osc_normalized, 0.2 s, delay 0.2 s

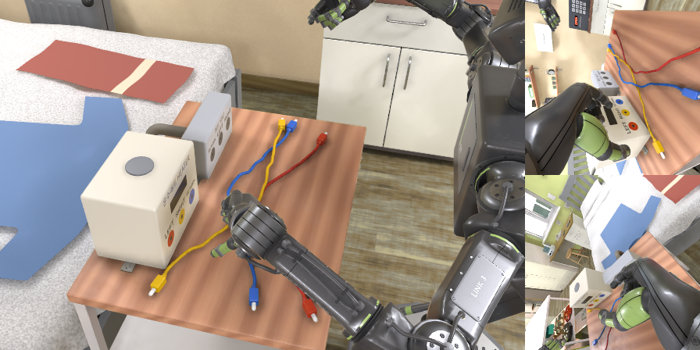R 452 -284 1195, 29 95 -15, 84 -33 -43, 25, tips 15 19 124, 15 75 125, 6 43 74, -10 40 66, -22 39 60. L 513 304 1040, 61 -11 -78, 16 99 -1, 47, tips 15 -3 124, 15 -87 125, 6 -44 74, -10 -40 66, -22 -39 60. Base. Camera 282 970 1809, 18 -73 -66, -97 -25 0

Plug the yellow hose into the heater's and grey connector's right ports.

[0.100, 0.013, -0.030, 0.333, 0.159, -0.046, 0.69, 0.000, 0.014, 0.005, 0.001, -0.012, 0.000, 0.007, 0.001, -0.006, 0.007, 0.004, 0.000, 0.001, -0.003, 0.002, 0.074, -0.002, -0.027, 0.000, 0.000, 0.000, 0.23, 0.002, -0.007, 0.000, 0.001, 0.017, 0.000, 0.000, 0.000, 0.000, 0.000, 0.000, 0.000, 0.000, 0.000, 0.000, 0.000, 0.000, 0.000]
